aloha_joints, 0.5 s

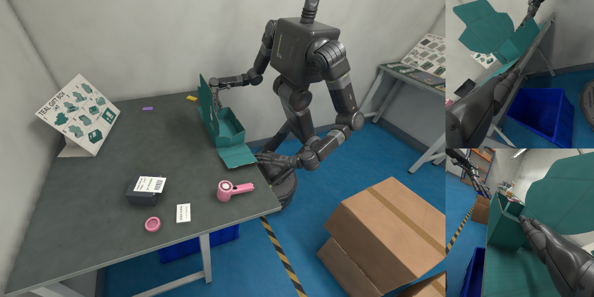R joints 4 17 -1 87 79 -75 -71, 385 -145 819, 3 45 -89, 40 81 43, 30, tips 57 104 73, 27 143 97, 5 153 102, -14 151 89, -47 121 85. L joints -30 22 22 96 90 -63 -90, 240 322 760, 22 -25 -94, -63 71 -33, 28, tips 56 -104 74, 26 -140 101, 4 -154 102, -17 -145 97, -40 -124 85. Torso joints 391. Base. Camera 735 919 1569, -25 -69 -68, -94 33 2
[-0.524, 0.391, 0.380, 1.675, 1.570, -1.093, -1.567, 0.29, 0.056, -0.104, 0.074, 0.026, -0.140, 0.101, 0.004, -0.154, 0.102, -0.017, -0.145, 0.097, -0.040, -0.124, 0.085, 0.068, 0.305, -0.026, 1.515, 1.382, -1.301, -1.236, 0.31, 0.057, 0.104, 0.073, 0.027, 0.143, 0.097, 0.005, 0.153, 0.102, -0.014, 0.151, 0.089, -0.047, 0.121, 0.085, 0.391, 0.000, 0.000, 0.000]

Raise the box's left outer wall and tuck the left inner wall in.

[-0.447, 0.439, 0.291, 1.740, 1.472, -1.101, -1.425, 0.29, 0.056, -0.104, 0.074, 0.026, -0.143, 0.097, 0.004, -0.153, 0.102, -0.018, -0.144, 0.098, -0.040, -0.124, 0.085, 0.077, 0.306, -0.037, 1.498, 1.360, -1.301, -1.206, 0.31, 0.056, 0.104, 0.074, 0.026, 0.143, 0.097, 0.005, 0.153, 0.102, -0.018, 0.145, 0.097, -0.047, 0.121, 0.085, 0.391, 0.000, 0.000, 0.000]
